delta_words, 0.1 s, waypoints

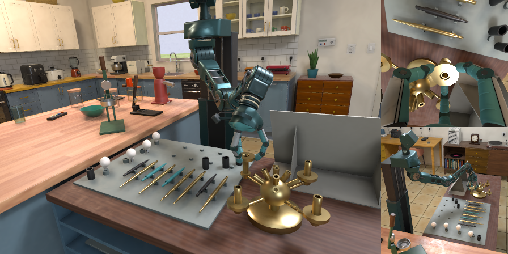R 155 339 708, 0 100 -1, 72 1 69, 49, tips 0 -31 152, 29 17 152, -29 17 152. Base. Camera 481, -2 31 95, 100 6 0

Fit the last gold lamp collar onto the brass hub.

R down 38 tipaway 1 close 14t500520492i474484487m526484487 B500500500
